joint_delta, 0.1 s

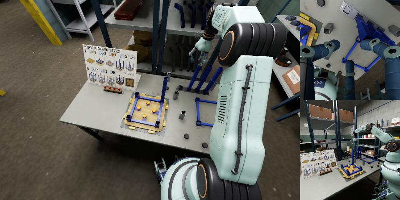R joints 23 39 58 4 76 90, 567 -232 317, -1 2 -100, -41 -91 -1, 42, tips 0 -29 147, 25 15 147, -26 15 146. Torso joints 267. Base. Camera 42 195 783, 54 -12 -84, -21 -98 0

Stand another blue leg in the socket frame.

R520543439502511484500t500500500i500500500m500500500 B500500500
